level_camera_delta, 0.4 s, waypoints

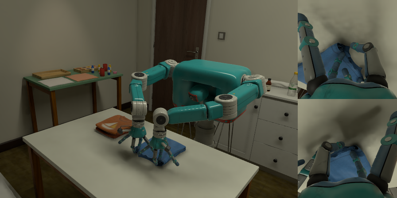R -41 623 1025, -4 100 -5, 41 7 91, 22, tips 0 -18 123, 96 0 109, 0 18 123, -96 0 109. L 60 625 933, -2 100 -5, -40 -5 -91, 23, tips 0 18 124, 93 0 111, 0 -18 123, -96 0 109. Base. Camera 655, 1 33 94, 100 -3 0

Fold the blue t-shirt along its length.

R491494488496500502501t500500500i500500500m500500500r500500500 L490494488496500501499t500500500i504500496m500500500r500500500 B500500500
